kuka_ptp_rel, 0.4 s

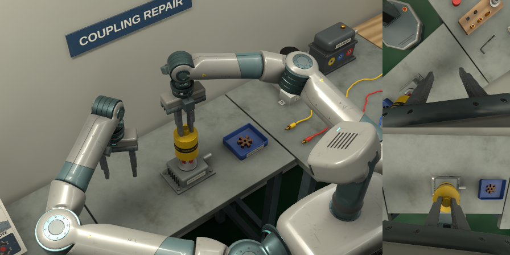R joints 101 -3 -85 68 -82 99 -108, 627 119 227, 0 -1 -100, 0 -100 1, 25. L joints 99 57 -82 103 98 -103 -155, 576 361 213, 0 0 -100, 39 92 0, 70. Torso joints 682. Base. Camera -372 579 1394, 62 -30 -72, -46 -89 -3

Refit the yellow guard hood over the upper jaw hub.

R: PTP_REL {A1 -2.62, A2 0.35, A3 -1.52, A4 1.64, A5 -1.87, A6 -2.32, A7 0.84}
R: GRIP(0.0)
L: PTP_REL {A1 0.01, A2 0.00, A3 0.03, A4 0.05, A5 0.03, A6 -0.01, A7 0.05}
